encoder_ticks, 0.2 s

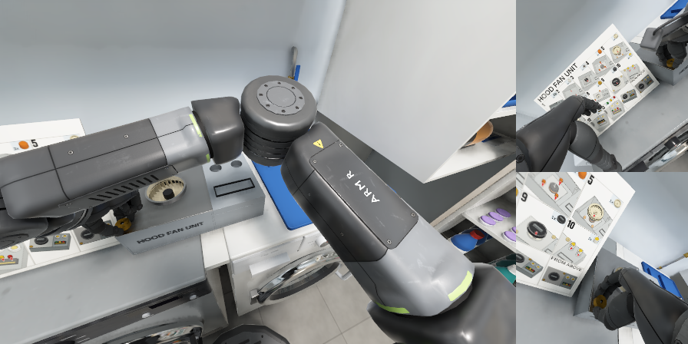R joints 117 -12 -92 90 76 -99 114, 415 162 108, 0 1 -100, 97 -24 0, 16, tips 14 32 124, 24 62 125, 5 64 125, -10 43 56, -22 42 51. L joints 125 100 -75 124 97 -93 20, 331 422 204, 0 0 -100, -100 9 0, 96, tips 15 12 123, 21 -106 124, 4 -106 125, -13 -107 122, -28 -104 102. Torso joints 202. Base. Head -20 35. Camera 143 -25 443, 68 -28 -67, -34 -94 5
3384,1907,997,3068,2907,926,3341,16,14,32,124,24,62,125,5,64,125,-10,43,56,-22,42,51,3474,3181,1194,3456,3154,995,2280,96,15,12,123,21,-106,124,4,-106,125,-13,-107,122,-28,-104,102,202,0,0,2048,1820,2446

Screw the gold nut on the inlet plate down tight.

3384,1907,997,3069,2910,920,3347,1,21,59,112,21,47,119,5,49,119,-10,43,56,-21,41,52,3474,3181,1195,3456,3154,994,2281,96,15,12,123,21,-106,124,4,-106,125,-13,-107,122,-28,-104,102,202,0,0,2048,1820,2446
